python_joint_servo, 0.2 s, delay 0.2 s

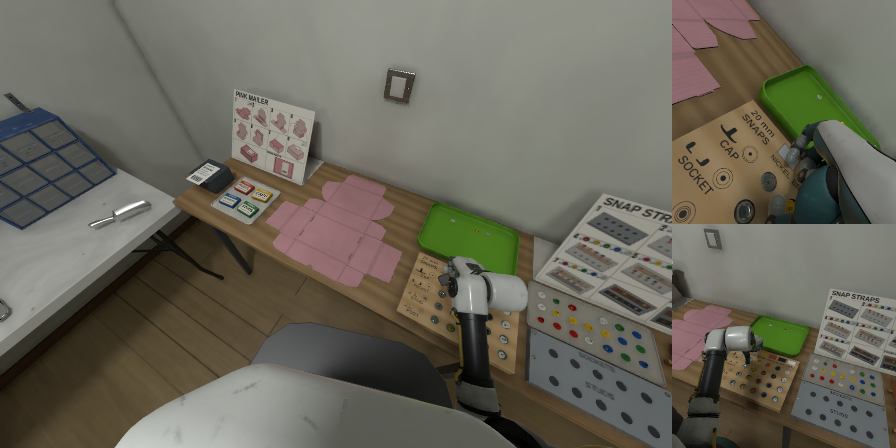R joints -8 11 117 9 -71 5, 402 -271 845, 0 1 -100, 100 0 0, 24, tips 16 20 109, 16 74 110, 6 44 67, -10 42 59, -22 41 53. Torso joints 404. Base. Camera 67 12 1498, 58 12 -80, 20 -98 0
arm.servo_j([-0.132, 0.195, 2.040, 0.151, -1.241, 0.090])
arm.gripper.move(0.024)
arm.move_thumb(0.016, 0.020, 0.109)
arm.move_index(0.016, 0.074, 0.110)
arm.move_middle(0.006, 0.044, 0.067)
arm.move_ring(-0.010, 0.042, 0.059)
arm.move_little(-0.022, 0.041, 0.053)
torso.move(0.404)
base.move(0.000, 0.000, 0.000)

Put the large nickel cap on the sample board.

arm.servo_j([-0.151, 0.548, 2.194, 0.386, -1.321, 0.317])
arm.gripper.move(0.070)
arm.move_thumb(0.017, -0.012, 0.124)
arm.move_index(0.015, 0.105, 0.124)
arm.move_middle(0.006, 0.043, 0.074)
arm.move_ring(-0.010, 0.041, 0.064)
arm.move_little(-0.022, 0.039, 0.059)
